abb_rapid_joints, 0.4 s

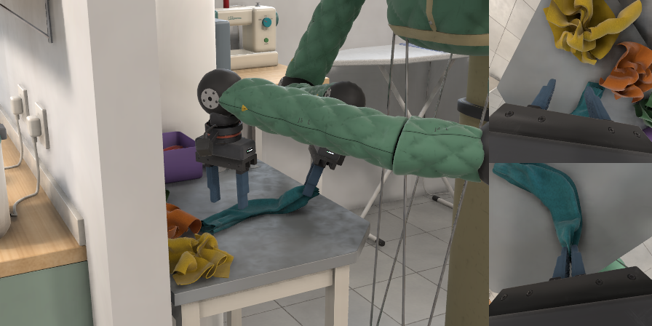R joints 15 26 -68 123 2 -105 93, 439 -6 47, 33 -14 -93, -40 -91 0, 6. L joints 33 29 -52 103 47 -101 82, 673 94 98, -6 -3 -100, 48 -88 0, 56. Torso joints 893. Base. Camera 1179 1256 560, -40 -87 -30, -90 43 -2
T_ROB_R: MoveAbsJ [15.2,25.9,-67.9,123.1,2.2,-105.0,92.7], vmax, fine, tool0;
T_ROB_R: g_MoveTo 5.8;
T_ROB_L: MoveAbsJ [33.1,28.9,-52.0,102.8,47.3,-100.7,81.6], vmax, fine, tool0;
T_ROB_L: g_MoveTo 55.8;
Set_torso [893.1];
Set_base [0.0,0.0,0.0];

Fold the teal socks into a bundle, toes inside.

T_ROB_R: MoveAbsJ [16.6,26.2,-59.5,122.0,21.4,-105.3,87.0], vmax, fine, tool0;
T_ROB_R: g_MoveTo 7.1;
